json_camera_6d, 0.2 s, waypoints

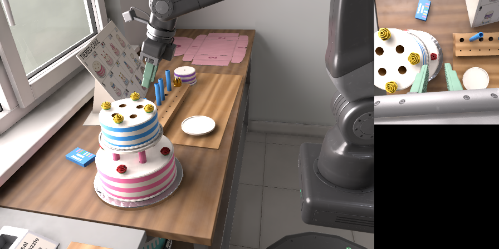R -101 -120 863, -28 77 57, 22 -52 82, 30. Base. Camera 612, -6 -84 -53
{"arm": {"position": [-0.101, -0.120, 0.863], "rotation": [-0.934, -0.355, 0.028, 0.224, -0.525, 0.821], "gripper": 0.030}, "base": [0.000, 0.000, 0.000]}

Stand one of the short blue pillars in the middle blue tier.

{"arm": {"position": [-0.109, -0.129, 0.918], "rotation": [-0.934, -0.357, 0.027, 0.226, -0.528, 0.819], "gripper": 0.030}, "base": [0.000, 0.000, 0.000]}
